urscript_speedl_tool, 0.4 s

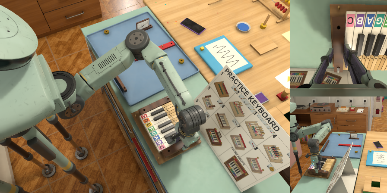R 153 944 333, 0 100 0, -47 0 89, 29. Base. Camera 1012, 0 86 51, 100 0 0

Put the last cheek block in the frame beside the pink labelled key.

speedl(in_tool([-0.001, 0.000, 0.006, 0.00, 0.00, 0.00]), a=5)
rq_move(252)
set_base([0.000, 0.000, 0.000])
